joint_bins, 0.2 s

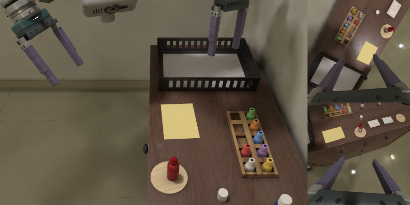R joints 40 43 -36 132 -112 89 0, 316 -72 250, 27 49 -83, 91 -41 5, 80. L joints -31 71 47 142 85 -102 -105, 223 312 253, 20 -3 -98, 58 -80 14, 80. Torso joints 635. Camera 865 133 658, -73 0 -68, 0 100 0

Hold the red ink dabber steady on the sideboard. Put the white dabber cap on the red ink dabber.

129 128 128 128 128 128 128 255 147 122 115 128 126 118 127 255 127
